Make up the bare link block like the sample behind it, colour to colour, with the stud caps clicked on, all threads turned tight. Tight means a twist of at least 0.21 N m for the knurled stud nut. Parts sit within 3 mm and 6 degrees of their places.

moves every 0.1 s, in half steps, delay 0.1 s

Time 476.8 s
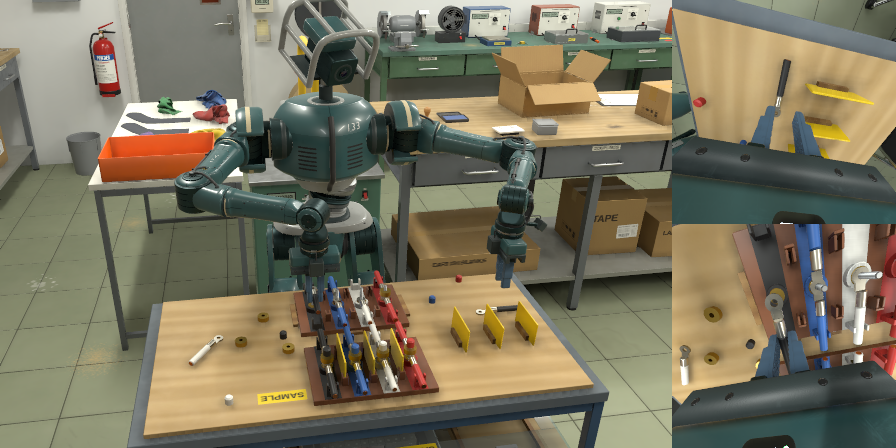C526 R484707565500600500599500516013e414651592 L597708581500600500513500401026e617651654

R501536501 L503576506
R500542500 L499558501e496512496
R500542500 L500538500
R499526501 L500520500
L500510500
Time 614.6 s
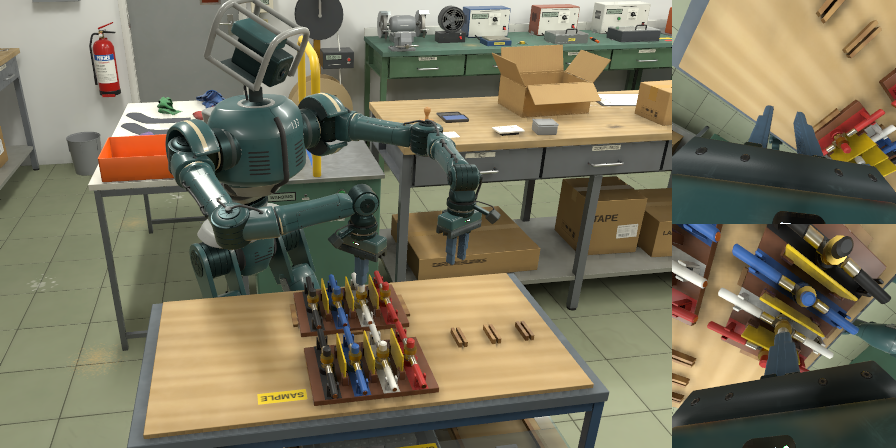C526 R511706583500600500419500558000e439661567 L571698597500600500423500436030e558644671

R500520500
R500524500
R499532499
R499536499
R499538499
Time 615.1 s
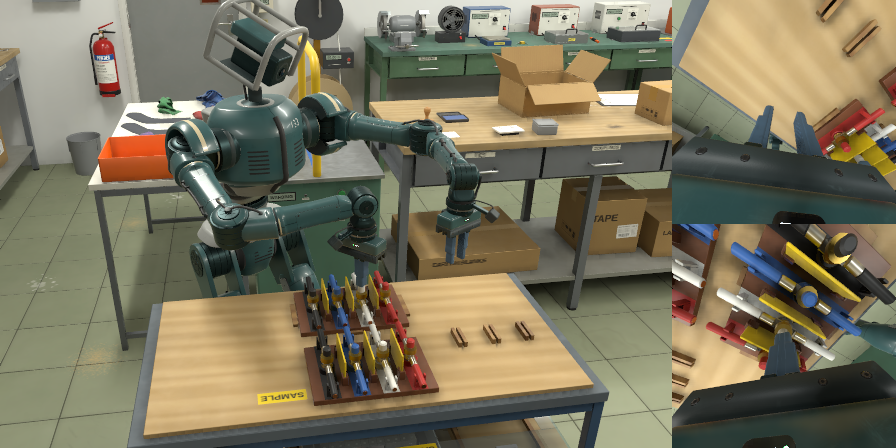C526 R512707583501600500419501558000e438662568 L570698597500600500423500436030e558644671

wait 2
R499514499
R497486497
R484446496
R465414493499500499530e473454476
R428434483e434456461
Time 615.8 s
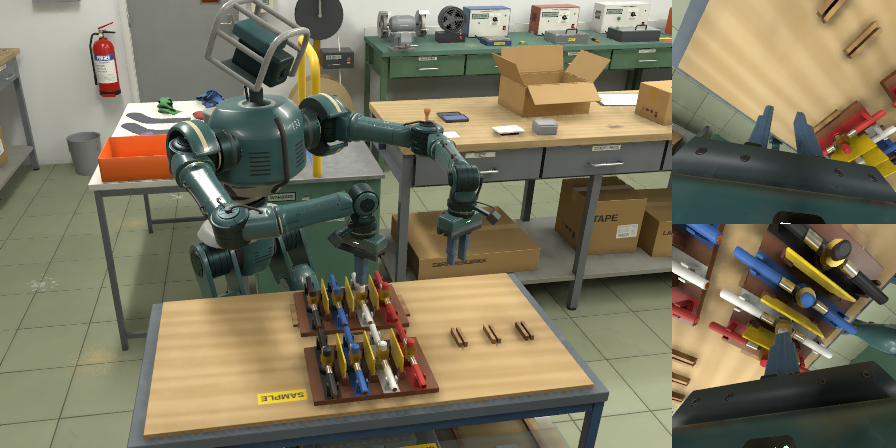C526 R510703583500600500419499558000e438659566 L571699597499600500423500436030e558644671

R395474473e398464453
R377496469
R371500469
R372506471
R375510471501500501500
